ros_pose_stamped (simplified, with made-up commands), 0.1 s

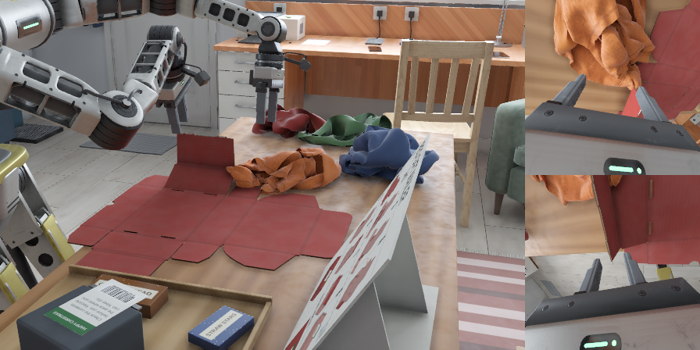R 359 189 147, 7 29 -95, -21 -93 -30, 40. L 560 256 143, -5 -20 -98, -26 -94 21, 90. Base. Camera 579 -1168 534, -2 93 -35, 100 2 1
right_pose: {position: {x: 0.3588, y: 0.1891, z: 0.1474}, orientation: {x: -0.982, y: 0.112, z: -0.019, w: 0.152}}
right_gripper: {position: 0.0399}
left_pose: {position: {x: 0.5597, y: 0.2561, z: 0.1425}, orientation: {x: 0.986, y: -0.132, z: -0.013, w: 0.104}}
left_gripper: {position: 0.0898}
base: {forward: 0.0000, left: 0.0000, turn_left: 0.000}

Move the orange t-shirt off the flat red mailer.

right_pose: {position: {x: 0.3576, y: 0.1962, z: 0.1280}, orientation: {x: -0.979, y: 0.131, z: -0.017, w: 0.155}}
right_gripper: {position: 0.0376}
left_pose: {position: {x: 0.5596, y: 0.2561, z: 0.1425}, orientation: {x: 0.986, y: -0.132, z: -0.013, w: 0.104}}
